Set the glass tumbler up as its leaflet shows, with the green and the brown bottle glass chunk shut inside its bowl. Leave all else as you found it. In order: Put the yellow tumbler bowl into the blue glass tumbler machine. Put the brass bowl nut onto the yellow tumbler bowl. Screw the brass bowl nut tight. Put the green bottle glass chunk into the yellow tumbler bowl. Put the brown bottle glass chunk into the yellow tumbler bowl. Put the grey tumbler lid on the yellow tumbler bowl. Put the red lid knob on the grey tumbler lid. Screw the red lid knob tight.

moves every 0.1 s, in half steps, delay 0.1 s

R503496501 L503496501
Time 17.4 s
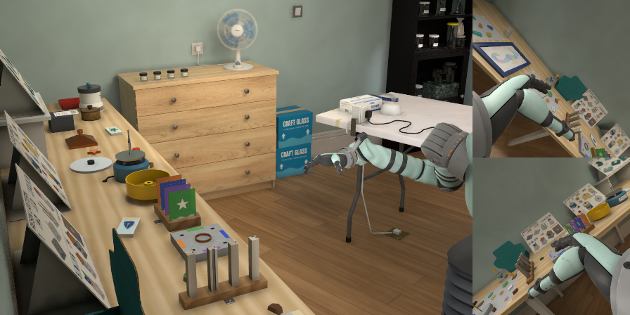C520 R563647628471513405404499529080t513490603i518589604m503590605e667665657 L618608481418505557552467579081t513510603i518411604m503411605e730583445

R503490501e503488505 L503490503
R503476503e506468513 L506474504e503482503
R503460503499500503500e507450519 L506456504498500501500e505472502
R503450503e506442523 L505448502e505468502
R503448503e503440525 L503446501e505470502
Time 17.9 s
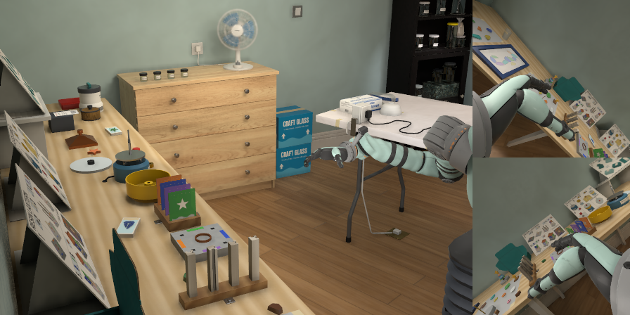C520 R563640628471512405404498529080t513490603i518589604m503590605e668659659 L619601482418505557552468579081t513510603i518411604m503411605e731579445

R502454499e502446523 L500454500e503472501
R499462498e501454517 L499464498e501472502
R499470498e501460513 L498474496e500472500
R499484498501500497500e501470506 L498486496502500499500e496476500
Re500484504
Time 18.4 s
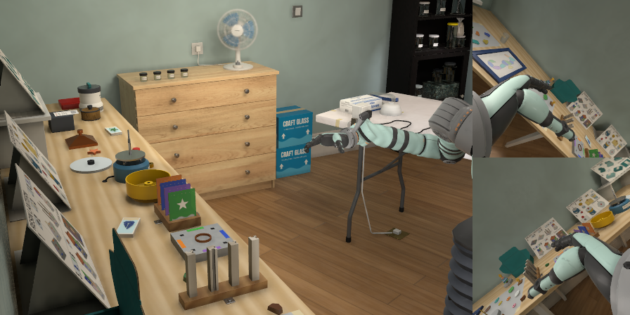C520 R563630628471512405404498529080t513490603i518589604m503590605e669643665 L618591481418505557553467579081t513510603i518411604m503411605e732570446

hold
hold
hold
hold
B501498500
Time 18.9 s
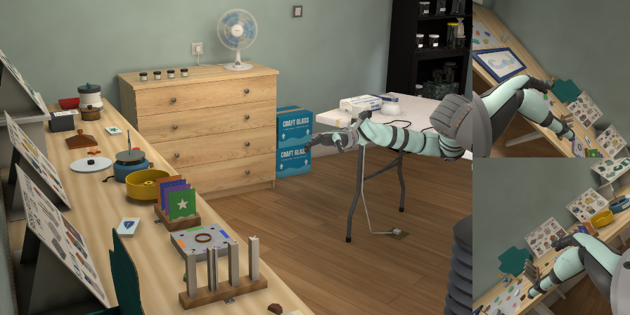C520 R562630628471513405404499529080t513490603i518589604m503590605e669643665 L618591481418505557552467579081t513510603i518411604m503411605e732570446

B503494498
L498498501 B506487496
B509480495
B511474493
B514468492
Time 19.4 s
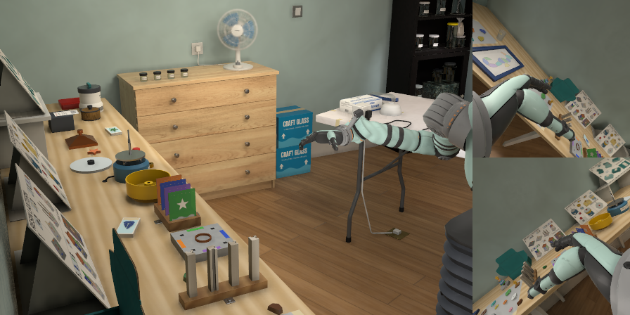C520 R556630634469513406405498531080t513490603i518589604m503590605e662643670 L609591486419505558554467578081t513510603i518411604m503411605e721570449

B517463490
B519458489
B521453488
B522449486
B524445485
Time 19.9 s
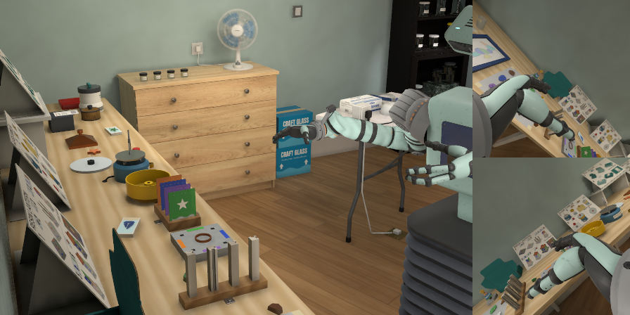C520 R538630650466513407406498534080t513490603i518589604m503590605e648643680 L585591500421505561557467575081t513510603i518411604m503411605e699570458

B526442485
B527439484
B527437483
B527436483
B528436483
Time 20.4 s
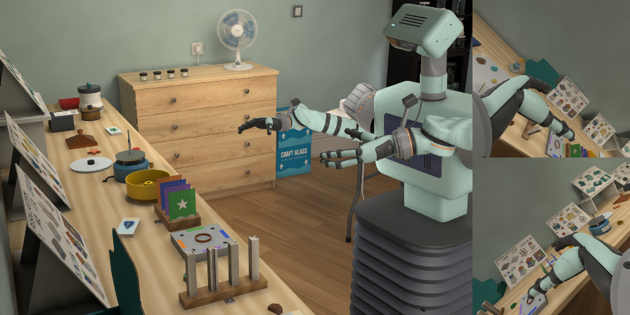C520 R511630677460513409408499540080t513490603i518589604m503590605e623643700 L548591525425505566561467572081t513510603i518411604m503411605e661570475

B528436483
B528437483
B527439484
B526440484
B525443485
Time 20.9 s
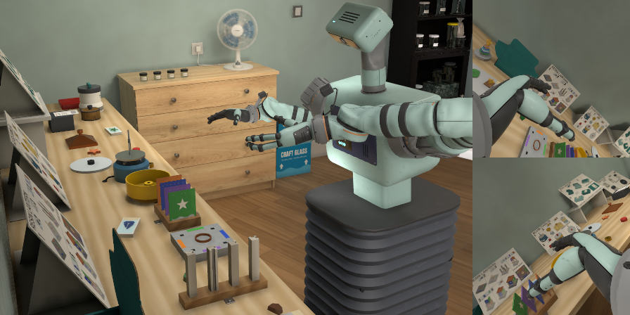C520 R484630707454513412411499546080t513490603i518589604m503590605e598643722 L512591553430505571566467568081t513510603i518411604m503411605e621570495

B523447486
B521451487
B520455488
B518461489
B515466491
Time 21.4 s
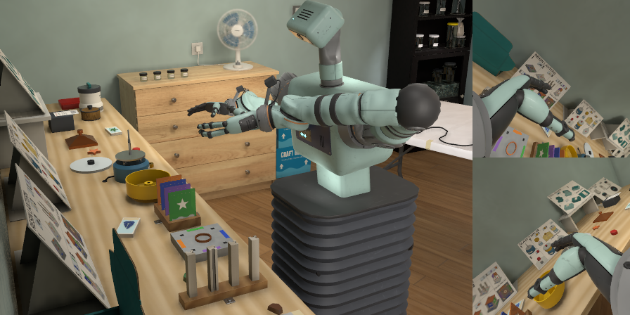C520 R464630734449513415414499551080t513490603i518589604m503590605e576643745 L483591578434505575569467564081t513510603i518411604m503411605e585570517

B513471493
B510478494
B507484495
B504490497
hold
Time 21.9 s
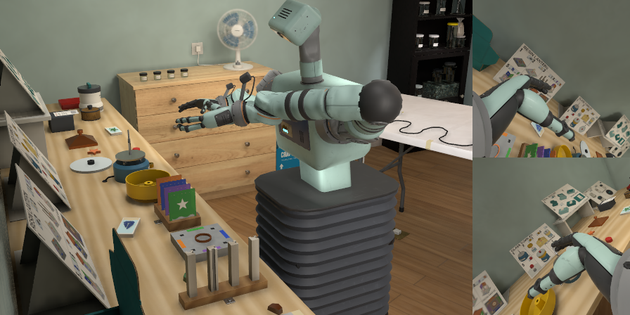C520 R457630744448513416415499553080t513490603i518589604m503590605e570643752 L472591588435505576571467563081t513510603i518411604m503411605e574570524

hold
hold
hold
hold
R498500501
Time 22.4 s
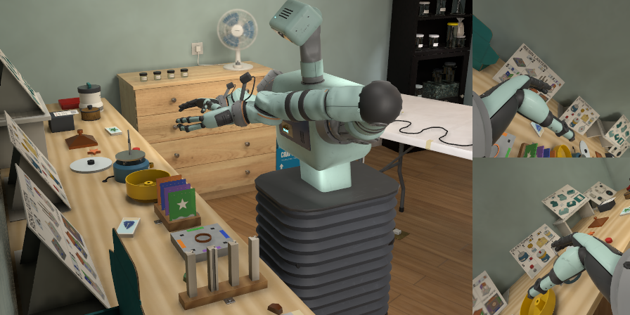C520 R457630744448513416415499553080t513490603i518589604m503590605e569643753 L473591588435505576571467562081t513510603i518411604m503411605e573570525

R491508489505500497500t500506501i500494501m500494500
R482518475514498492500t500511501i500489501m500488500
R472528462521498488500t500511501i500488501m500488500
R463536453526498486500t500512500i500489500m500488500
R461542448527498483500t500503500i500501500m500499500e456448553
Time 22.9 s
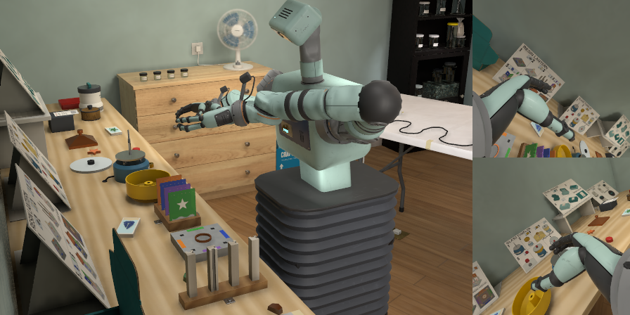C520 R451636738450526418414498552065t513500605i518577606m503578605e567639758 L473591588435505576571467562081t513510603i518411604m503411605e573570525

R459544444529496482500t500509500i500495500m500497500e441478540
R459544444529496482500t500502500i500499500m500498500e430516521
R457542445530498484500t500505500m500495500e424538506
R456542448532498483500i500497500m500495500e416542499
R458542447532498483500e411536497
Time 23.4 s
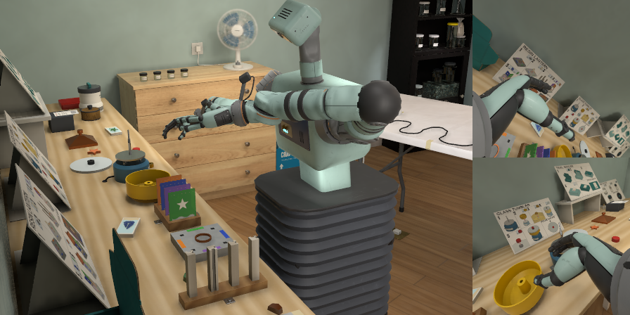C520 R438652721461558429412499548052t513508605i518573606m503572605e545639766 L473591588435505576571467562081t513510603i518411604m503411605e573570525

R460544446530498484500t500499500i500501500m500499500
R458544447529498482500t500511499i500494499m500496499
R460544446529498482500t500501500i500499500m500499500
R465546448526498486500t500506500i500496500m500498500
R474542457516498491500t500495500i500501500m500501500
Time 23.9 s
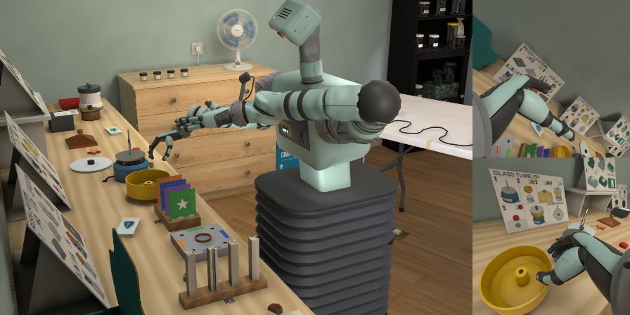C520 R426667707473580447411500546043t513513605i518569606m503569605e519646763 L472591588435505576571467563081t513510603i518411604m503411605e573570525

R483536468m500501500
R494520483500500500500
R500504496
R502498499
hold
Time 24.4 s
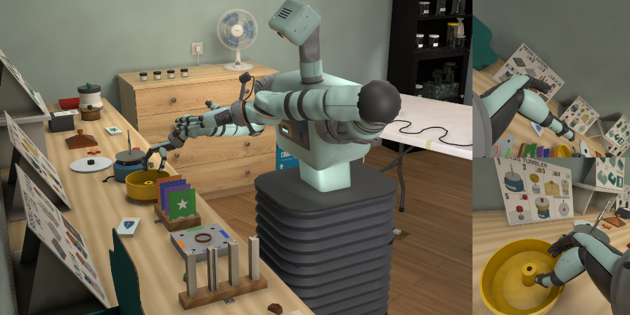C520 R424672702474582449411500546048t513509604i518569605m503569605e515649759 L473591588435505576571467562081t513510603i518411604m503411605e573570525

hold
hold
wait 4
R503494501
R505494502
hold
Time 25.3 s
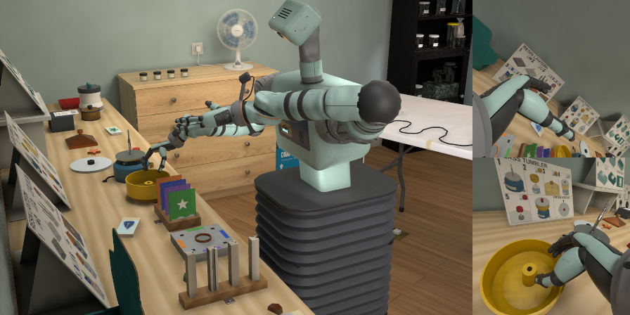C520 R424672702474582449411500546048t513509604i518569605m503569605e514649759 L473591588435505576571467562081t513510603i518411604m503411605e573570525

hold
hold
R498514486
R493532475501500502500
R492536473
R493534475t500503500i500497500m500497500
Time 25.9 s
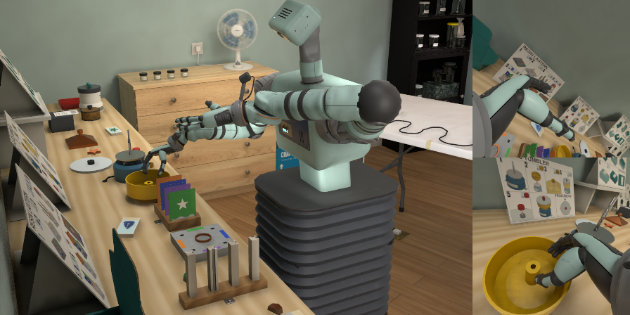C520 R423677699474582449411500546048t513509604i518570605m503569605e514654755 L473591588435505576571467562081t513510603i518411604m503411605e573570525

R494530478t500506500i500495500m500495500
R494524483i500495500
R498514490t500505500i500495500m500495500
Rt500504500i500495500m500495500
Rt500504500i500495500m500495500
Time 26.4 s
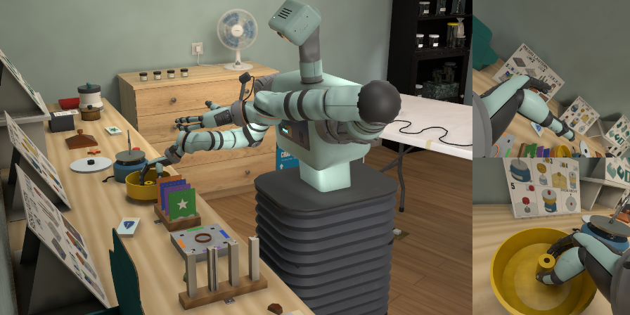C520 R421684694474582449411500546037t513514604i518564605m503564605e513658751 L473591588435505576571467562081t513510603i518411604m503411605e573570525

Rt500504500i500495500m500495500
Rt500499500i500495500m500495500
Rt500498500i500499500m500495500
Rt500506499i500497499m500499499
Rt501517497i500492498m500498499
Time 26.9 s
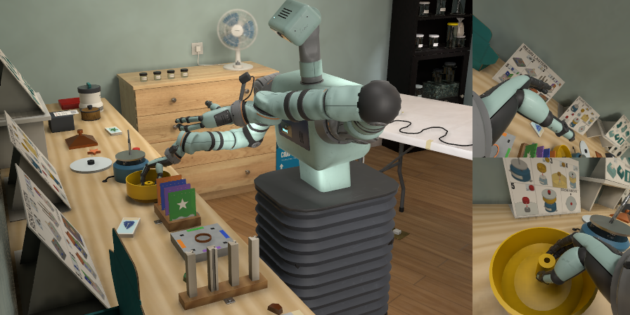C520 R421684694474582449411500546031t513515605i518559605m503557605e513658751 L473591588435505576571467562081t513510603i518411604m503411605e573570525

Rt502524494i499488497m500496498
Ri499488497m500494498
R500492500i499486496m500492498
R501476502
R502454504500502500500t502521494
